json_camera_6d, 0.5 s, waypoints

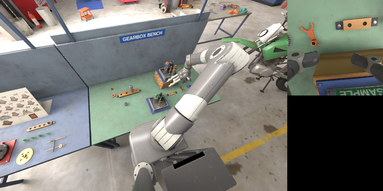R 372 -129 983, -1 54 84, -98 14 -10, 51, tips 0 -38 160, 30 125 157, 0 36 163, -30 124 157. Base. Head -19 58. Camera 892, 0 -54 -84
{"arm": {"position": [0.372, -0.129, 0.983], "rotation": [0.177, 0.829, -0.530, -0.984, 0.144, -0.103], "gripper": 0.051, "thumb": [0.000, -0.038, 0.160], "index": [0.030, 0.125, 0.157], "middle": [0.000, 0.036, 0.163], "ring": [-0.030, 0.124, 0.157]}, "base": [0.000, 0.000, 0.000], "head": [-0.332, 1.005]}

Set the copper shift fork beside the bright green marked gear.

{"arm": {"position": [0.426, -0.123, 1.055], "rotation": [0.513, 0.725, -0.459, -0.858, 0.433, -0.274], "gripper": 0.052, "thumb": [0.000, -0.039, 0.160], "index": [0.030, 0.125, 0.157], "middle": [0.000, 0.037, 0.163], "ring": [-0.030, 0.124, 0.158]}, "base": [0.000, 0.000, 0.000], "head": [-0.330, 1.005]}
